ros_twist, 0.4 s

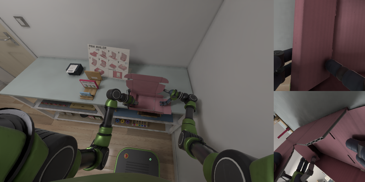R 578 -130 856, -5 88 -47, -57 -41 -72, 102, tips 0 -65 145, 12 47 148, -12 62 147. L 487 96 855, 25 -13 -96, -3 -99 13, 40, tips 0 17 143, 12 -39 147, -12 -39 147. Base. Head 7 54. Camera 103 10 1586, 58 7 -81, 12 -99 0

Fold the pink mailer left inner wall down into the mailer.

right_twist: {linear: {x: 0.000, y: 0.000, z: 0.000}, angular: {x: 0.00, y: 0.00, z: 0.00}}
right_gripper: {position: 0.105}
right_thumb: {thumb_x: 0.000, thumb_y: 0.000, thumb_z: 0.000}
right_index: {index_x: 0.000, index_y: 0.000, index_z: 0.000}
right_middle: {middle_x: 0.000, middle_y: 0.000, middle_z: 0.000}
left_twist: {linear: {x: 0.000, y: -0.003, z: 0.002}, angular: {x: -0.01, y: 0.00, z: 0.00}}
left_gripper: {position: 0.041}
left_thumb: {thumb_x: 0.000, thumb_y: 0.031, thumb_z: 0.004}
left_index: {index_x: 0.000, index_y: 0.011, index_z: -0.003}
left_middle: {middle_x: 0.000, middle_y: 0.011, middle_z: -0.003}
cmd_vel: {linear: {x: 0.000, y: 0.000}, angular: {z: 0.000}}
head: {pan: 0.00, tilt: 0.00}
